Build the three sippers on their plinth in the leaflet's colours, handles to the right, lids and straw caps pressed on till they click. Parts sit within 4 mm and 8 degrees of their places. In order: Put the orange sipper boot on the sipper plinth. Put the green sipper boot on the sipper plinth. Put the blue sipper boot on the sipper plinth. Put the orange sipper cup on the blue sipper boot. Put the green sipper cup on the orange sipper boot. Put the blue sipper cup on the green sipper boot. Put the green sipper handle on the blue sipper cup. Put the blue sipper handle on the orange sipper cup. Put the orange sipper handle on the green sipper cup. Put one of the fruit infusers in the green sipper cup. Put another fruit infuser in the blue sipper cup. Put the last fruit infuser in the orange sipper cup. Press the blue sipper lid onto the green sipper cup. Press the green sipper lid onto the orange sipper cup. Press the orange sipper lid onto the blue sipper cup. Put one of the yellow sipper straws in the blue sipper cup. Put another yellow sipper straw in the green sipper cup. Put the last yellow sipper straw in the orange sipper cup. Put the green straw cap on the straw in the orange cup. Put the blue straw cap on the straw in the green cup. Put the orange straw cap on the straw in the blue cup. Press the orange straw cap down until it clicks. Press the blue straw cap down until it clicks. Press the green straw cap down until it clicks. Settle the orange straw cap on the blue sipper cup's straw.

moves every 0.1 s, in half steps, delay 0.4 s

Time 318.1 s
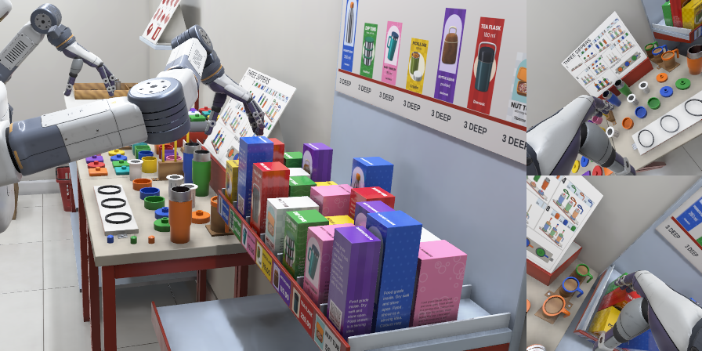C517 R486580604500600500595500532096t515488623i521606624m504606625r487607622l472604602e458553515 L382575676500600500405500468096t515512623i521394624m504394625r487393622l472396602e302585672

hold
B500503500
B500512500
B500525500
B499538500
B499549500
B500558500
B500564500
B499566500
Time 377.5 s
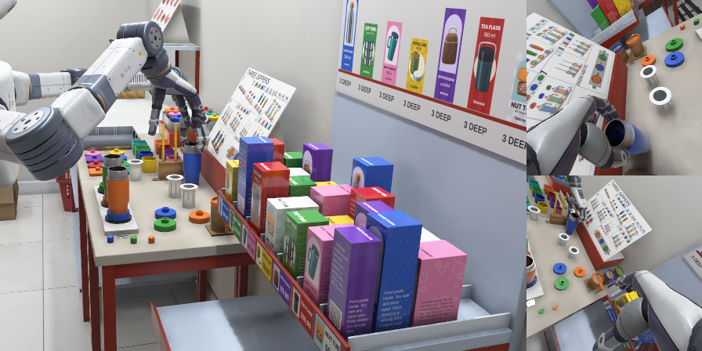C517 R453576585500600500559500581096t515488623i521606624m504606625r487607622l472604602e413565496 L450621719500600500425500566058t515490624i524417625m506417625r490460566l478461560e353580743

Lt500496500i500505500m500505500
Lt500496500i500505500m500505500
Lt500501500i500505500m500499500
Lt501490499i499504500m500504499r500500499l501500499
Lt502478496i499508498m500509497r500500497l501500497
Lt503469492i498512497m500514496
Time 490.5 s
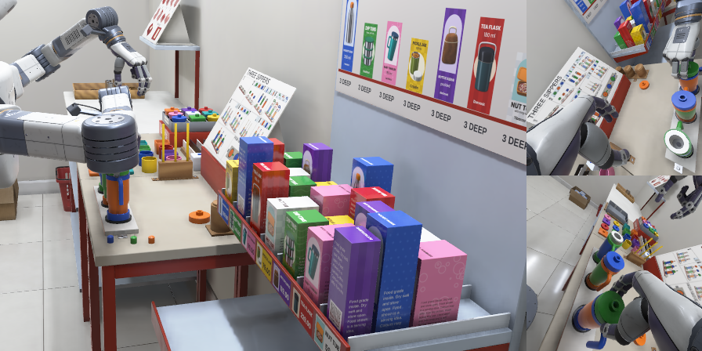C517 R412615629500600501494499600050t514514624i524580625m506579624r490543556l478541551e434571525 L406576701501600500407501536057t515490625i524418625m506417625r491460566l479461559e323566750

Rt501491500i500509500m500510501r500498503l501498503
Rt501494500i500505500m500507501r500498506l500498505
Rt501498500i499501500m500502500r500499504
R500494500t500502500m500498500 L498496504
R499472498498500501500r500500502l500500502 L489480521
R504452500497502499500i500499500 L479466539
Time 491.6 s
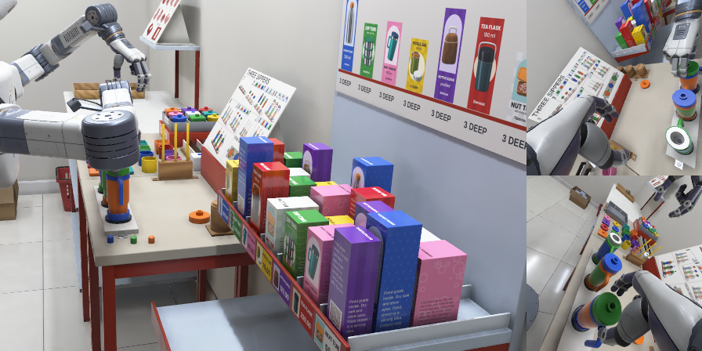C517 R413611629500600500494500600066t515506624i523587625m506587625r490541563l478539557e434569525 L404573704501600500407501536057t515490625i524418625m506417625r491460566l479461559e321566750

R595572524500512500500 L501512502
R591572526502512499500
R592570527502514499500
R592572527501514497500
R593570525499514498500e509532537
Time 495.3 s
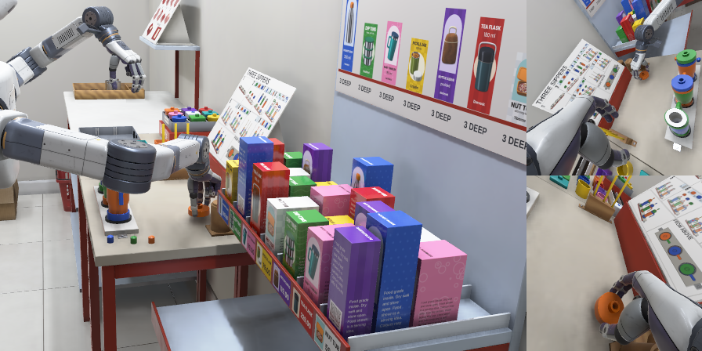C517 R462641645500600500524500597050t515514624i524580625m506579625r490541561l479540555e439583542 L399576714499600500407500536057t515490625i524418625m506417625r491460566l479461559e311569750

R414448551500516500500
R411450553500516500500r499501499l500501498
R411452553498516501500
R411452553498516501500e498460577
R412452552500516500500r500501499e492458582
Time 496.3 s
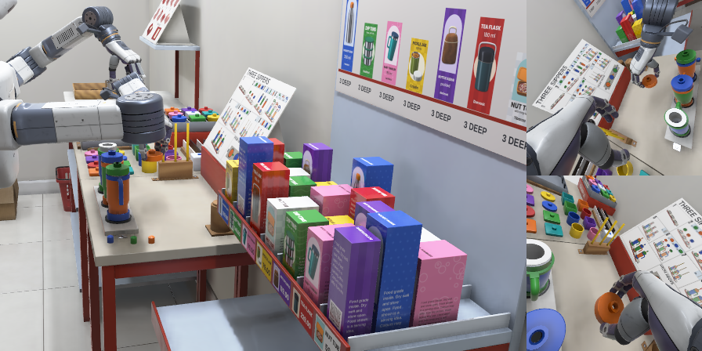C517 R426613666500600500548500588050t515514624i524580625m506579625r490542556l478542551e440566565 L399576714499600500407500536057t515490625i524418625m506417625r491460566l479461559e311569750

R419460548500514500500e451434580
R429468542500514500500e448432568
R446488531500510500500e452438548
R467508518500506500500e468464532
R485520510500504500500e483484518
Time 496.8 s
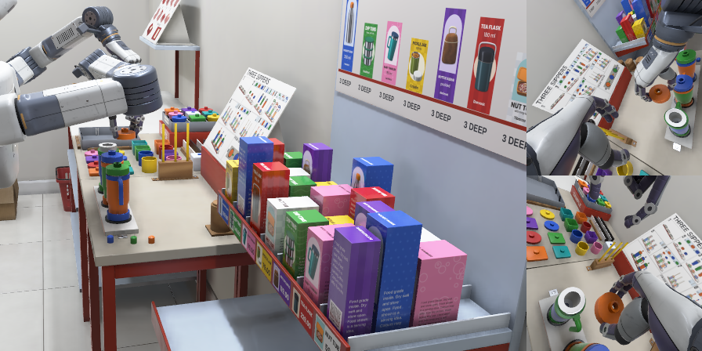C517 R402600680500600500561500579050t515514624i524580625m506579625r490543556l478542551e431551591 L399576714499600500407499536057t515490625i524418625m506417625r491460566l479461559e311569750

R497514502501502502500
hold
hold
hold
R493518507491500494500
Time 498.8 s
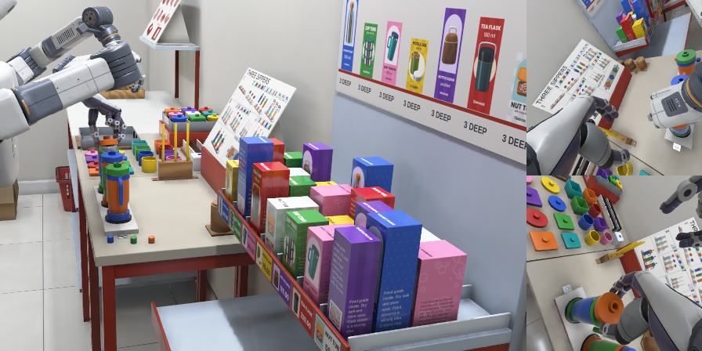C517 R391611686514597478567507574050t515514624i524580625m506579625r490543556l478542551e416548611 L399576714500600500407500536057t515490625i524418625m506417625r491460566l479461559e311569750

R502508496521500515500
R502506499516500511500
R500504500511500507500
hold
hold
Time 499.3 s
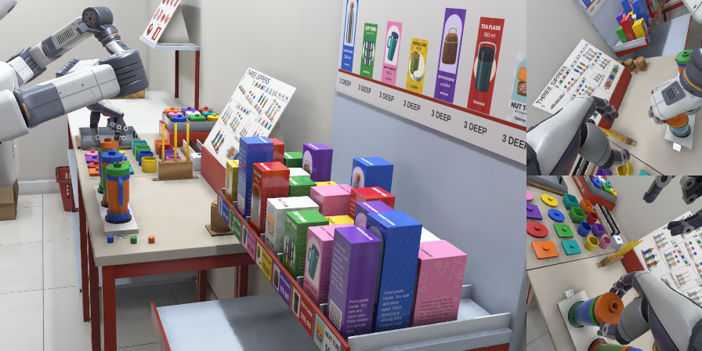C517 R392612685506600492566502575050t515514624i524580625m506579625r490543556l478542551e423551604 L399576714500600500407500536057t515490625i524418625m506417625r491460566l479461559e311569749

hold
hold
hold
R500504500
R500510500e504518502
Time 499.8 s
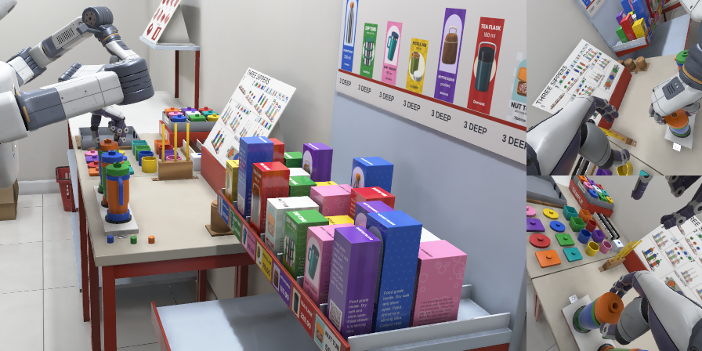C517 R392613685500600500566500575050t515514624i524580625m506579625r490543556l478542551e426554601 L399576714500600500407500536057t515490625i524418625m506417625r491460566l479461559e311569750

R500518500e507532503
R500522500e507536503
R500530500e507538503
R500536500e507540503
R500536500e505542504
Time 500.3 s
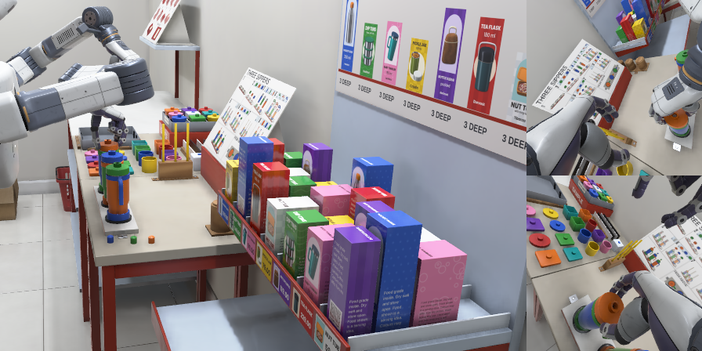C517 R392614685500600500566500575050t515514624i524580625m506579625r490543556l478542551e427555601 L399576714500600500407500536057t515490625i524418625m506417625r491460566l479461559e311569750

R500536500e501538506
Re502528503
hold
R500518500
R500512500
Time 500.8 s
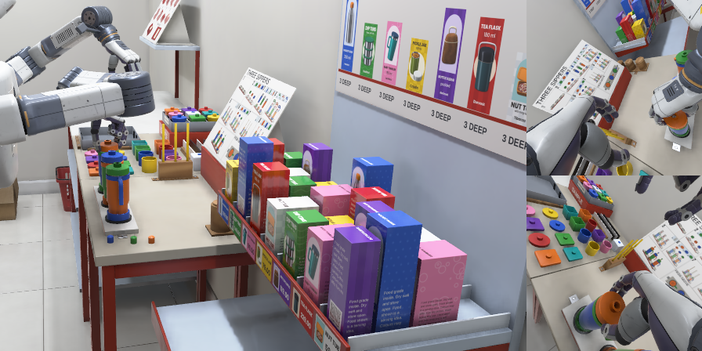C517 R392617685501600502566498575050t512514624i524579625m505578624r490543556l478542551e428563601 L398576714500600500407500536057t515490625i524418625m506417625r491460566l479461559e311569749

R498508501
R498506501
hold
R499506498
hold
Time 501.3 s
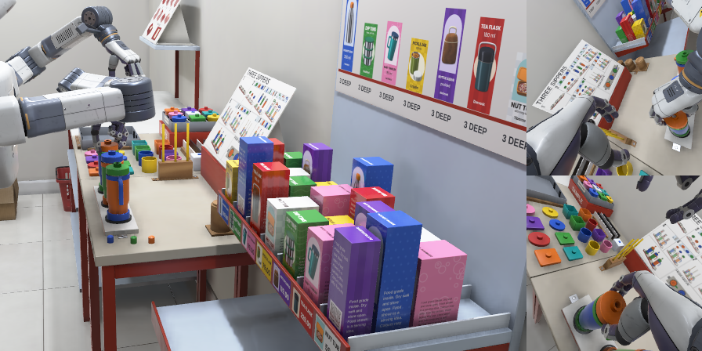C517 R392616685501600501566499575050t512514624i524579625m505578624r490543556l478542551e428564601 L399576714500600500407500536057t515490625i524418625m506417625r491460566l479461559e311569749

hold
hold
R500500500500500500500
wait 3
Rt502526495i499487498m500488497
Rt500504500i500498500m500498500
Rt500498500i500502500m500502500
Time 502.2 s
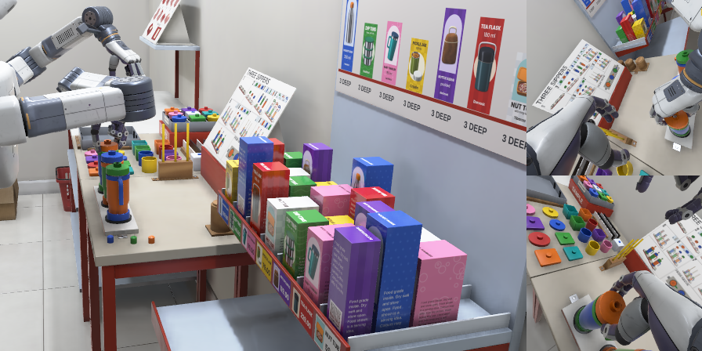C517 R392616685501600501566499575050t513514624i524579625m505578624r490543556l478542551e428564601 L399576714500600500407500536057t515490625i524418625m506417625r491460566l479461559e311569749

Rt500497500i500504500m500504500
Rt501492499i500508500m500508500r500499501l500499501
Rt502492500i499509500m501510501r500497503
Rt502496500i499503500m501504501r500498506l500499504
Rt501501500r500499504
R500490500r500500503l501499506 L508500505500504500500
R500464500498500501500t500502500r500500502 L525496513500514500500
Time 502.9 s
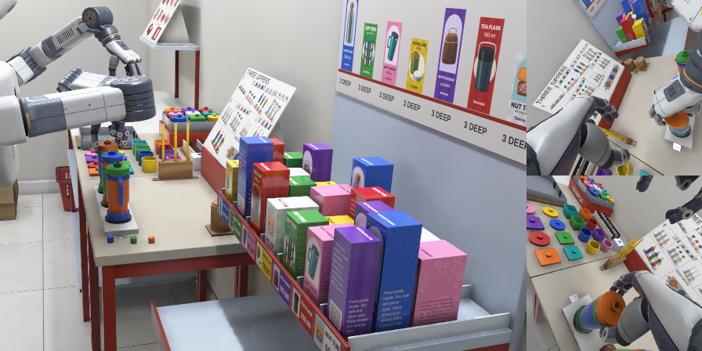C517 R392616685501600501566499575063t513507624i525586625m505585625r490542557l478541551e428564601 L399576714500600500407500536057t515490625i524418625m506417625r491460566l479461559e311569749

R500450500r500500502l501499504 L535494518500520500500
R500462500r500500502 L527496514499516498500
Rr500500502
Rr500500502
Rr500500502
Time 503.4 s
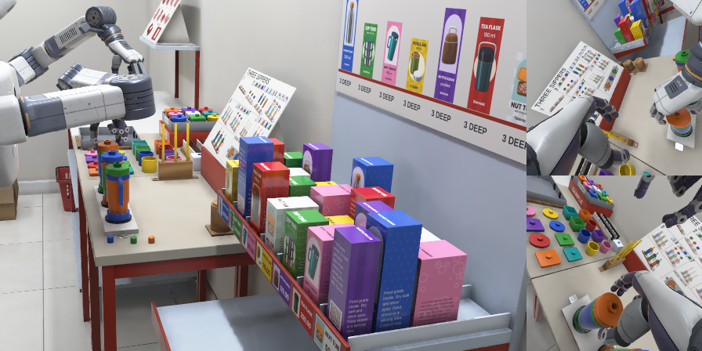C517 R392612685500600500566499575066t515506624i524587625m506587626r490540563l479539558e428563601 L401575716500600500409500541057t515490625i524418625m506417625r491460566l479461559e313569750

R502500499t500504500i500497500m500496500 L501502502t500497500i500504500m500504500
R514486477500498500500t500513500i500488500m500488500e508464471 L525518513501512502500t500488500i500512500m500512500
R529466449i500488500m500488500e520446438 L551540529501528502500i500512500m500512500
R543456421500496500500t500511500i500488500m500488500e531452410 L573556537500540500500t500489500i499512500m500512500
R550460406t500510500i500489500m500489500 L579560540500542500500t500489500i499511500m500511500
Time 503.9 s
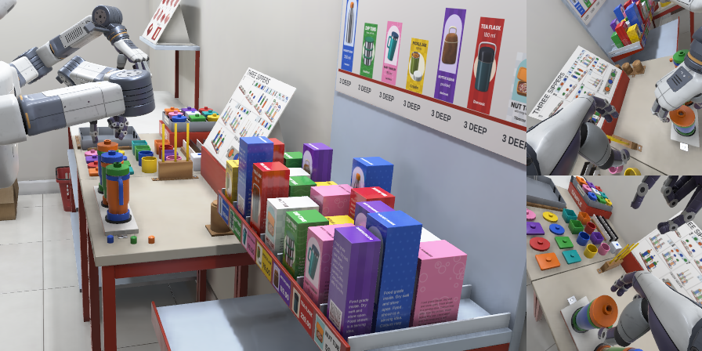C517 R392609685500600500566500575064t515507624i524587625m506586626r490540566l479539559e428561601 L404575717500600500411501546056t515489625i524418625m506418625r491460566l479461559e316569750

R553464399498494501500t500508500i500495500m500494500 L579562540500542500500t500490500i500505500m500505500
R553464399t500502500i500495500m500496500 L578560541502542499500t500496500i500504500m500504500
R551464400498494501500t500499500i500499500e524512379 L573558542502542499500t500499499
R552464402t500504499i500496499m500496499r500500499 L568554538502538499500t500497498i500504499m500504499r500500499l500500499
R554466401500494500500t500502500i500499500m500499500r500501500 L553550528500530500500t500498500i500501500m500501500r499500500l500500501
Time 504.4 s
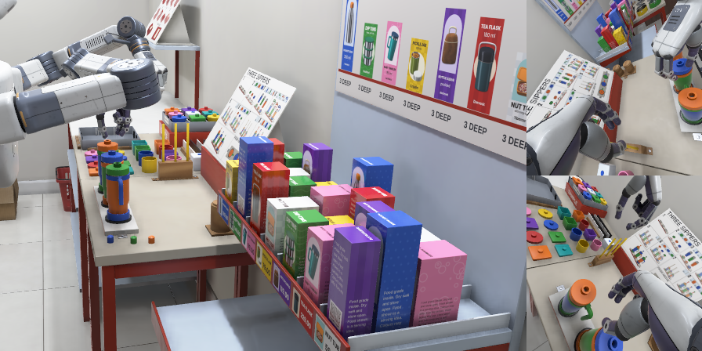C517 R400601670500600501565499576030t515523624i524569626m506569626r490540566l479539559e433553586 L417586724500600500426500567022t515473625i523436626m506436625r491460566l479461559e326571750

R554466401t500504499i500497499m500498499r500500499 L538542519500520500500t500496499i500501499m500501499r499500499l500500499
R551466400499494498500t500500501i500501500m500501500r500500501 L518526510502510499500r500499498l500500498
R548464399 L505512504502504499500t500501500i500499500m500499500r500500501l500500501
R551464400498496501500 Ll500500501
R551464400498496501500e460510383
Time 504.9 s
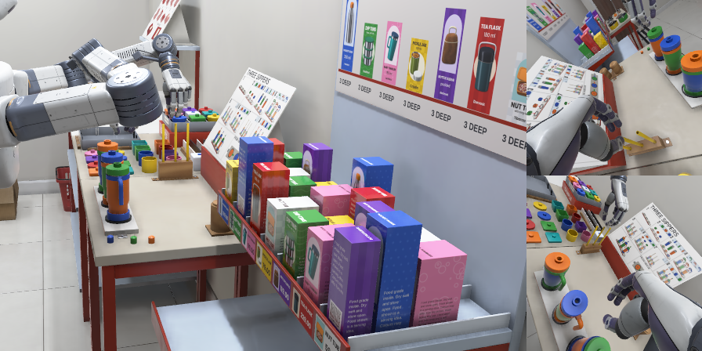C517 R413592646500600501561499579023t515527624i524566625m506565625r490540566l479539559e438555556 L433599733499600499449500586014t515468624i524439625m506439625r490460565l479461559e347575745

R554464401498494501500
R554464401
R552466402500496500500
R552466402500496500500
R552466402498494501500
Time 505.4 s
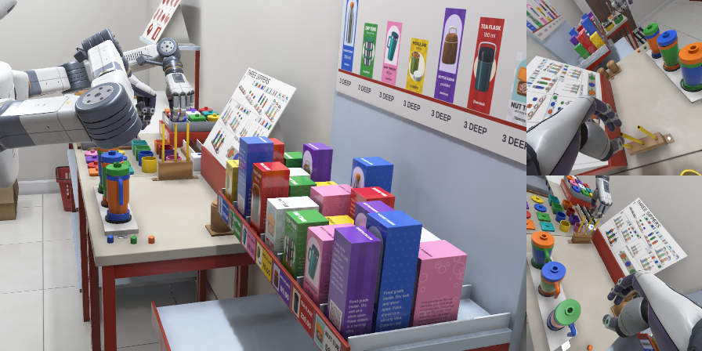C517 R427583619500600500557500582024t515527625i524566625m506566625r490540566l479539559e430559521 L435601734500600500452500588015t515468624i524438625m506438625r490460566l478461559e350576744

R552466402
R549472408497496499500
R543478417499496498500
R530502442500496500500
R518522468
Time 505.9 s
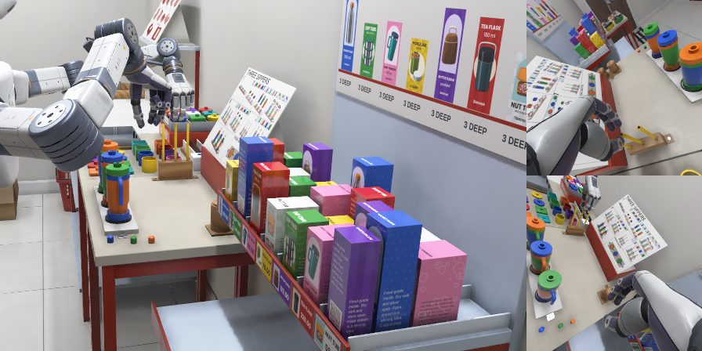C517 R439575595500600500554500584024t515527625i524566625m506566625r490540566l479539559e418564501 L435601734500600500452500588015t515468624i524438625m506438625r490460566l478461559e350576744

R509526488
R502516496e491500494
R500504500e497496499
Re496494498
hold
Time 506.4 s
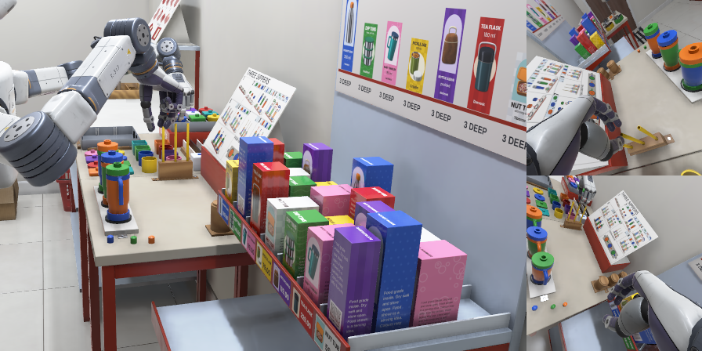C517 R446575582500600500552500585024t515527625i524566625m506566625r490540566l479539559e411567494 L435601734500600500452500588015t515468624i524438625m506438625r490460566l478461559e350576744

R500500500
hold
L501504502
L499518503
L499532503e492508503
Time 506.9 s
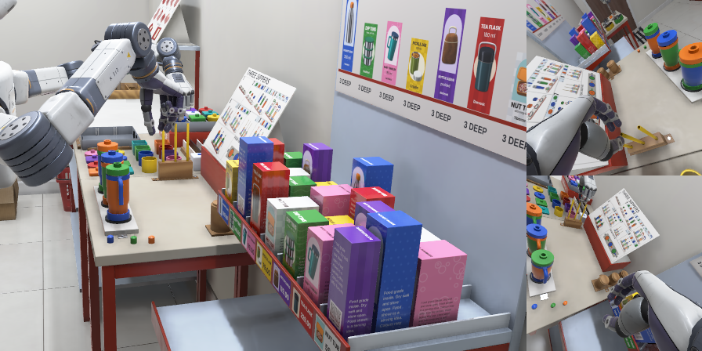C517 R446576582500600500552500585024t515527625i524566625m506566625r490540566l479539559e410567493 L435601734500600500452500588015t515468624i524438625m506438625r490460566l478461559e350576744

L499538503e488508503
L500532500
L500520500
hold
hold
hold
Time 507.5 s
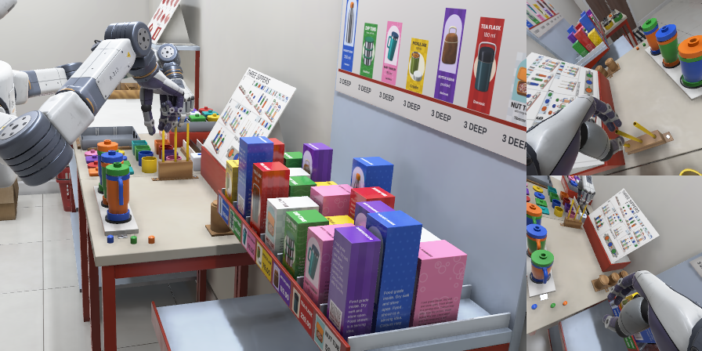C517 R446576582500600500552500585024t515527625i524566625m506566625r490540566l479539559e410566493 L435607734500600500452500588015t515468624i524438625m506438625r490460566l478461559e349577745

Lt500497500i500504500m500504500
hold
Lt500497500i500504500m500504500
Lt500497500i500504500m500504500
Li500504500m500504500
Lt500497500i500505500m500505500
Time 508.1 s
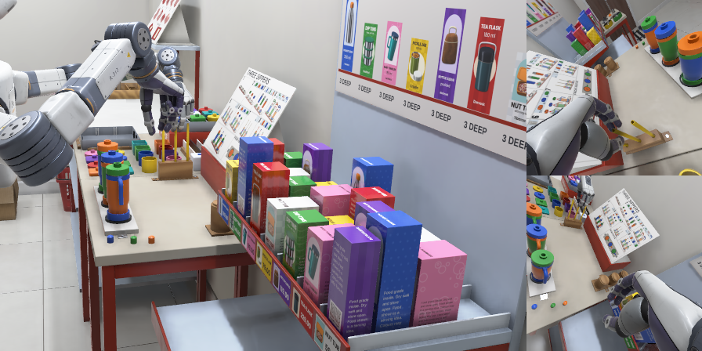C517 R446576582500600500552500585024t515527625i524566625m506566625r490540566l479539559e410567493 L435609734500600500452500588012t515467624i524440625m506440625r490460566l478461559e349578745

Lt499497500i500505500m500505500
hold
Lt500498499i499501499m500501499r500500499
Lt501497499r500499498l501500498
L500488500t501495499i499502499m500502499r500500497
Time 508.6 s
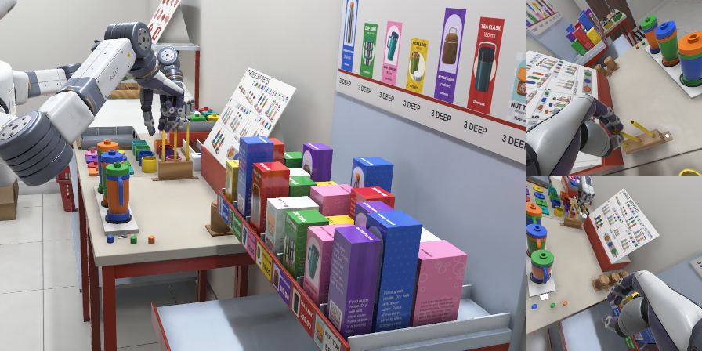C517 R446576582500600500552500585024t515527625i524566625m506566625r490540566l479539559e410567493 L435609734500600500452500588001t515463624i524447626m506447625r490460566l478461559e349578745

L500460500r500500497l501500497
L496432493t500496499r500500497
L481418477500498500500
L461420456500496500500r500499498l500499499
L443428439500494500500
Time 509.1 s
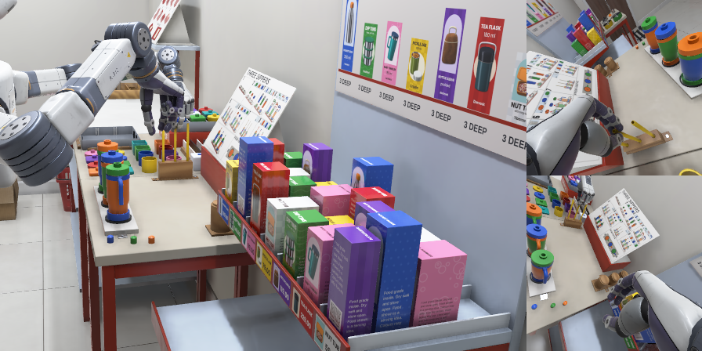C517 R446576582500600500552500585024t515527625i524566625m506566625r490540566l479539559e410567493 L435607734500600500452500588000t515462624i523447625m507447625r490460564l479461558e349578745

L432438429500492500500e442480517
L431442423500492500500
L431442423498492501500
L431442423498492501500
L431442423498492501500
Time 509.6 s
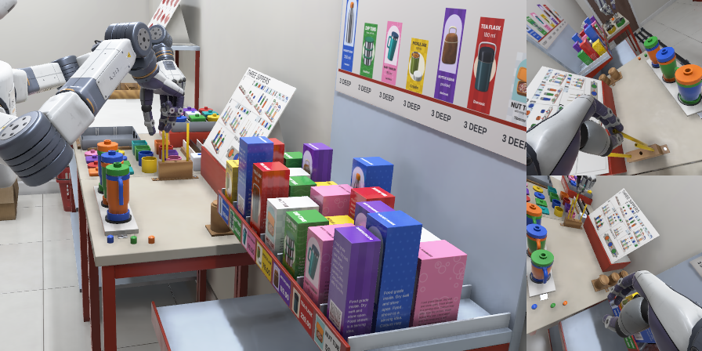C517 R446576582500600500552500585024t515527625i524566625m506566625r490540566l479539559e410566493 L425588724500600501449500586000t515462624i523448625m507448625r490459561l479460555e342572747

L432442425498492501500
L432444425498492501500
L432444425500492500500e481476500
L436448427500494500500e487474498
L443454434498494501500e493474497
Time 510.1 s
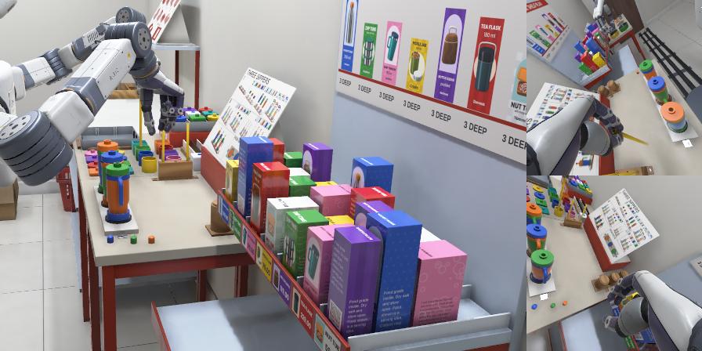C517 R446576582500600500552500585024t515527625i524566625m506566625r490540566l479539559e410566493 L410575707500600501444500583000t515462624i523448625m507448625r490459561l479460555e333569749

L453472447498496501500e492480498
L470500467498496501500e488494500
L484518482
L494516494
hold
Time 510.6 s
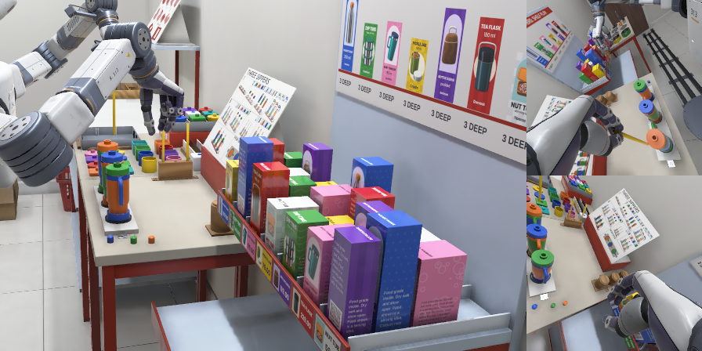C517 R446576582500600500552500585024t515527625i524566625m506566625r490540566l479539559e410567493 L394563688500600500438500579000t515462624i523448625m507448625r490459561l479460555e329562749

hold
hold
L505502497
L507504493
L507508493
L502508496
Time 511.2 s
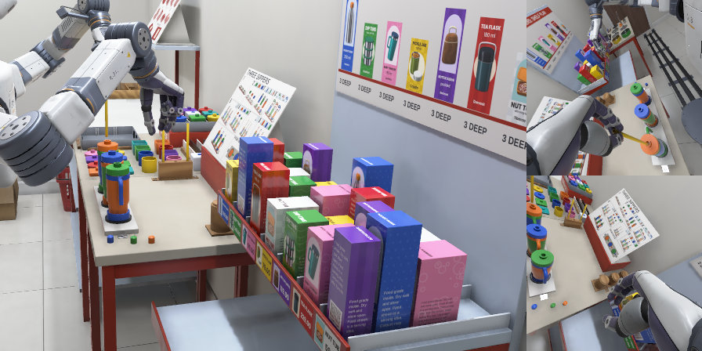C517 R446576582500600500552500585024t515527625i524566625m506566625r490540566l479539559e410567493 L391565686500600500438500578000t515462624i523448625m507448625r490459561l479460555e327563749

L500508500
L500508500
L500510500
L500512500
L500512500
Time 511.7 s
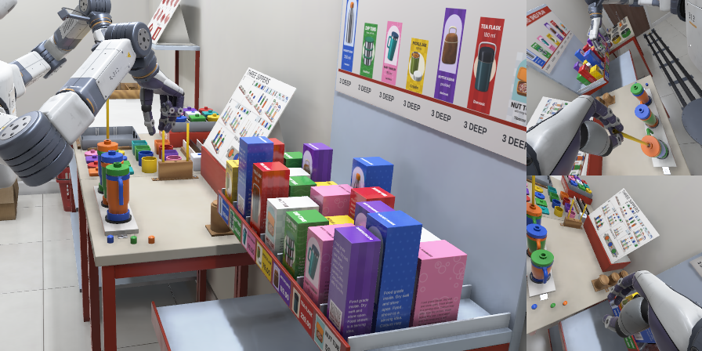C517 R446576582500600500552500585024t515527625i524566625m506566625r490540566l479539559e410567493 L393566685500600500438500578000t515462624i523448625m507448625r490459561l479460555e328563749

L500512500
hold
hold
hold
L498522501
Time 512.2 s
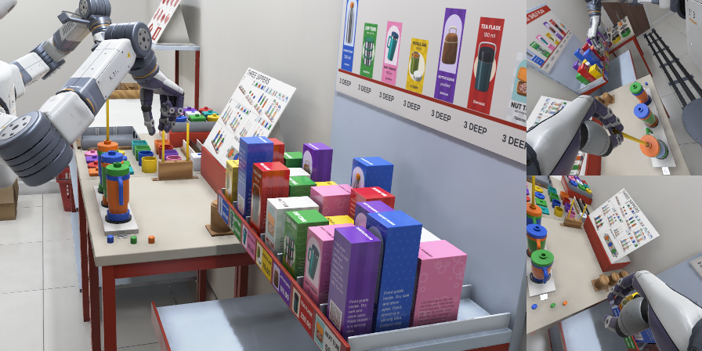C517 R446576582500600500552500585024t515527625i524566625m506566625r490540566l479539559e410567493 L393568685500600500438500578000t515462624i523448625m507448625r490459561l479460555e327564749

L497544502499500498500
L495562503
L495566503499500498500
L497572502
L499574498499500498500
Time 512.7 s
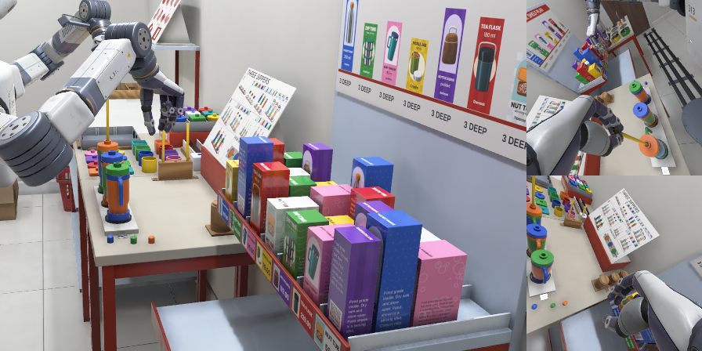C517 R446576582500600500552500585024t515527625i524566625m506566625r490540566l479539559e410567493 L393572685500600500438500578000t515462624i523448625m507448625r490459561l479460555e326565749

L502576499
L503574501500500500500
L501566502499500503500
L500554500
L500540500
